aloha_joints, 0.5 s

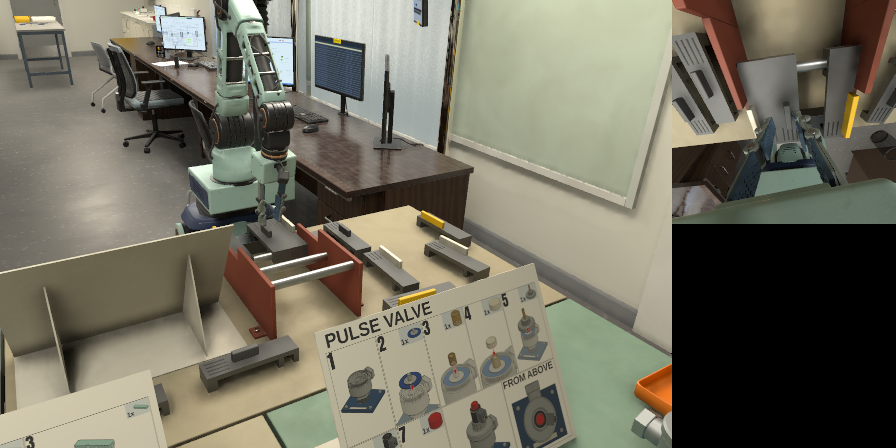R joints 1 9 -1 128 0 56 -10, 320 -10 984, -23 0 -97, 13 -99 -3, 34. Torso joints 365. Base. Camera 1519 -496 1557, -79 45 -42, 49 87 2
[0.016, 0.157, -0.015, 2.236, -0.003, 0.975, -0.167, 0.24, 0.365, 0.000, 0.000, 0.000]

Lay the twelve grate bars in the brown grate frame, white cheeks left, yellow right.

[0.011, 0.096, 0.039, 2.255, -0.002, 0.971, -0.479, 0.24, 0.365, 0.000, 0.000, 0.000]
